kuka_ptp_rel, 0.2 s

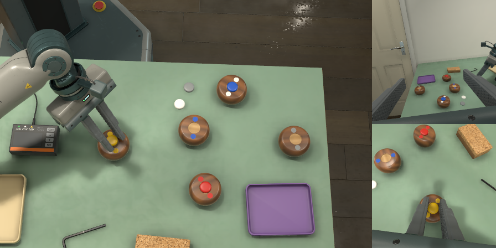R joints 49 43 -60 133 42 -99 -113, 544 -187 61, 45 5 -89, 11 -99 0, 24. L joints 4 30 30 140 -93 73 -15, 493 271 280, 68 -72 -15, -72 -69 4, 128. Torso joints 685. Camera 907 -350 1130, -25 26 -93, 69 73 2

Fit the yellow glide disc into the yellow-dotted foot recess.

R: PTP_REL {A1 -0.59, A2 0.06, A3 -0.45, A4 -0.45, A5 -0.86, A6 0.80, A7 -0.19}
R: GRIP(20.9)
